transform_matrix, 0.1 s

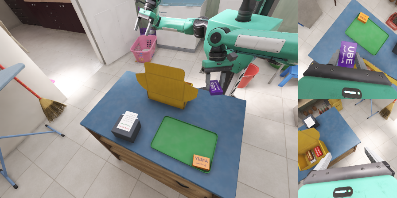R 471 -431 1112, 61 0 -79, -1 -100 0, 110. L 497 152 1027, 27 33 -90, 78 -63 0, 49. Base. Camera 969 343 1508, -33 -55 -77, -77 62 -12
right matrix: 0.792 -0.007 0.610 0.471 -0.006 -1.000 -0.003 -0.431 0.610 -0.001 -0.792 1.112; gripper: 0.110
left matrix: 0.565 0.779 0.273 0.497 0.704 -0.627 0.333 0.152 0.431 0.004 -0.903 1.027; gripper: 0.049
base: 0.000 0.000 0.000

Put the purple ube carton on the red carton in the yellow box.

right matrix: 0.792 -0.007 0.611 0.471 -0.006 -1.000 -0.003 -0.431 0.611 -0.001 -0.792 1.112
left matrix: 0.625 0.721 0.299 0.473 0.655 -0.693 0.301 0.111 0.424 0.008 -0.906 1.017; gripper: 0.045
